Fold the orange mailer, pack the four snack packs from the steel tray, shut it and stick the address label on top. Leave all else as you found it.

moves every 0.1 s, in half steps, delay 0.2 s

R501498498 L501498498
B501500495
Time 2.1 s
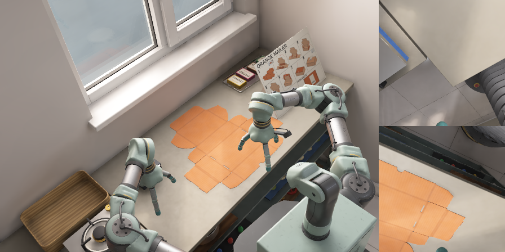C544 R533765477500600500423500436142t500418647i571541647m429541647e596728499 L434773444500600500577500564142t500582647i571459647m429459647e427719373

B503498482
B505496463
B508494447
B509494436
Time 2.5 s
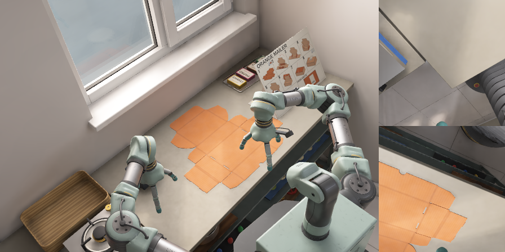C544 R536765478500600500421500439142t500418647i571541647m429541647e598728499 L435773448500600500579500561142t500582647i571459647m429459647e427719376

B510493432
B510493432
B509494440
B507495453
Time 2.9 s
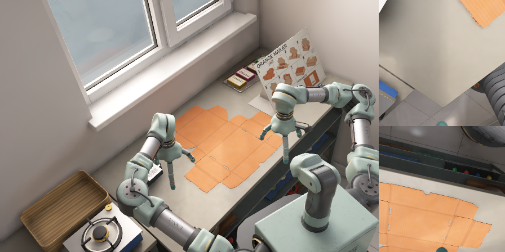C544 R557765485500600500411500454142t500418647i571541647m429541647e620728494 L452773474500600500589500546142t500582647i571459647m429459647e431719402

B504497470
hold
hold
hold
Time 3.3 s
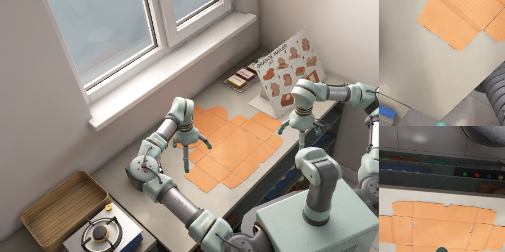C544 R571765488500600500406500465142t500418647i571541647m429541647e637728488 L466773488500600499594500535142t500582647i571459647m429459647e437719423

hold
hold
hold
hold
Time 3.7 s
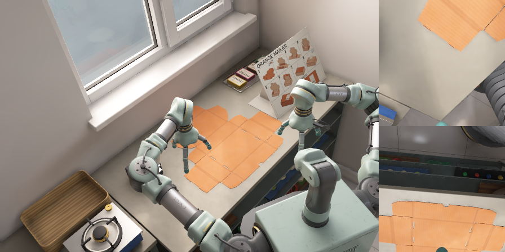C544 R570765487500600500407500464142t500418647i571541647m429541647e637728488 L465773488500600500593500536142t500582647i571459647m429459647e437719423

hold
hold
R512504513502492511500 L481502465505494487500
R522514531503484523500 L463508433508486473500
R535524546506476532500 L444514408512480462500
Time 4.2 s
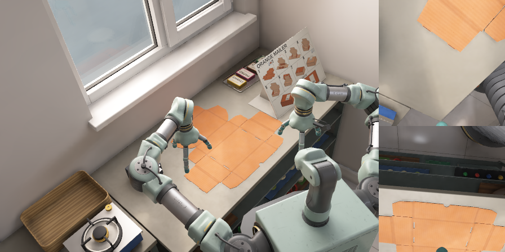C544 R571765487500600500407500464142t500418647i571541647m429541647e637728488 L465773488500600500593500536142t500582647i571459647m429459647e437719423

R540532553509474533500 L443516404513478460500
R550540562512472531500 L441520410514478462500
R561550568517472528500 L442524414516476463500
R575558571519472525500 L446526417518476465500
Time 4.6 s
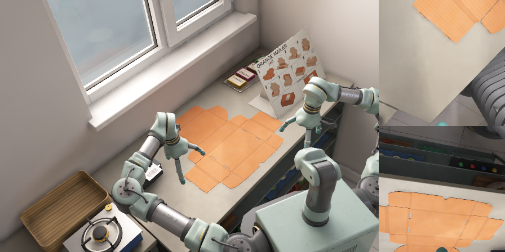C544 R576770496482598502414485451142t500418647i571541647m429541647e653738481 L457775474521597508586478545142t500582647i571459647m429459647e419730400

R582562566524472521500 L452524418519476467500
R586562559529470518500 L462520427519478469500
R585560551532470515500 L472514437520478474500
R579554541532470511500 L484510452519480475500
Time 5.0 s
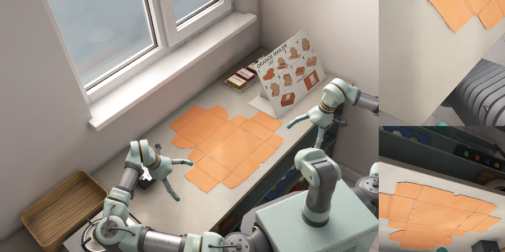C544 R588780508467594509427480435142t500418647i571541647m429541647e669746469 L448780460538589523572456553142t500582647i571459647m429459647e412740375

R571548533535470509500 L492506461519480475500
R558542527535468509500 L501502476519482475500
R547538520535470509500 L507498487521484476500
R533530517535470509500 L514494501521486476500
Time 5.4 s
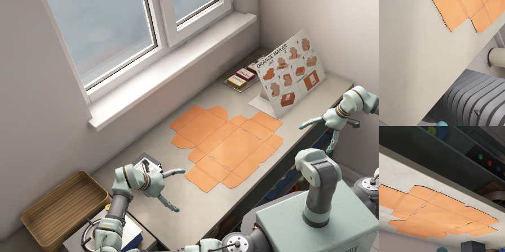C544 R600789515458589518439487421142t500418647i571541647m429541647e677747459 L445781452547581537559441555142t500582647i571459647m429459647e412743361

R523524515537472510500 L518492510522484474500
R509516514536474512500 L520488521522484472500
R501510515537478516500 L519484526523482470500
R488504516537480518500 L515480534523480468500
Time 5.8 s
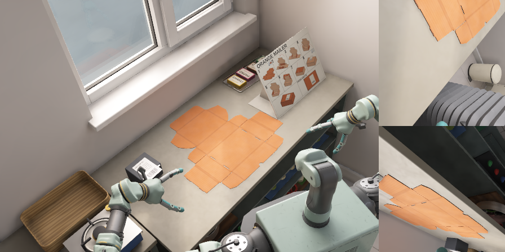C544 R606795519449582527456502410142t500418647i571541647m429541647e683746450 L447781452553568551544426551142t500582647i571459647m429459647e413744352

R484498519539484520500 L512478539523478468500
R477492520539488520500 L509478545523476468500
R475488523538492522500 L504476548521476468500
R472482525536498524500 L499476551522474466500
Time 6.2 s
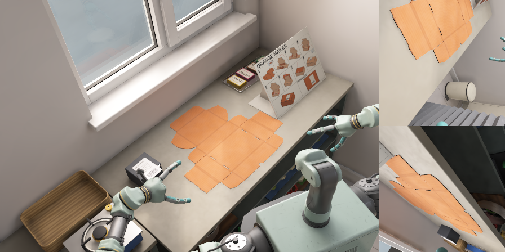C544 R605796522437569537467519408142t500418647i571541647m429541647e685745446 L450777458558549565523413544142t500582647i571459647m429459647e413746349

R471480529536502524500 L493476552519472467500
R473476533536506524500 L485478552519470467500
R474474535534510524500 L479478553517470469500
R479472541532516523500 L474480554515468468500
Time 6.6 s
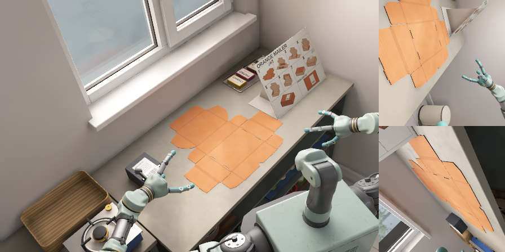C544 R599793528427547550464536414142t500418647i571541647m429541647e685747446 L450772469553527581496406534142t500582647i571459647m429459647e413750352

R483474543530520523500e487548514 L470482553512468470500
R484474546530524523500e485552515 L466484552511466470500
R488476549528526520500e479554520 L462486553511466470500
R487476550526530520500e474550527 L458488554509464469500
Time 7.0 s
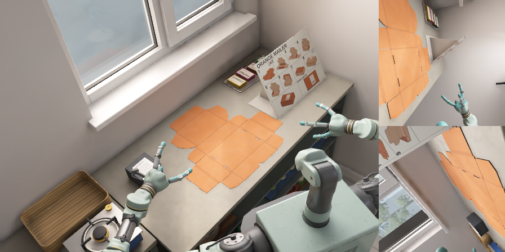C544 R595788535427529562454545424142t500418647i571541647m429541647e684751448 L446769478542512590476406524142t500582647i571459647m429459647e413755355

R486478554523532517500 L456488554506464471500
R486484554519536514500 L454490554504464472500
R484486556516538512500 L455492556504462472500
R480490557513540507500 L455492556502462472500e512538560
